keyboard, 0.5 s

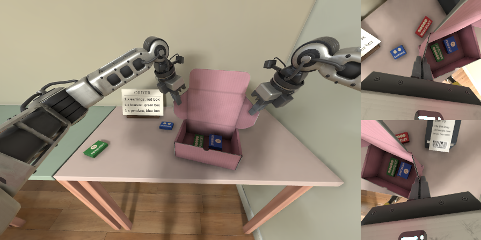R 268 232 374, -12 92 36, 94 -1 34, 2. L -10 233 454, 29 92 25, 63 1 -78, 2. Base. Head 14 36. Camera 1358, 0 59 81, 100 0 0

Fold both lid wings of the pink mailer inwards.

R> a21 f6 s13 i6 e18 x2 L> d11 f6 s23 i5 q18 l3 x2
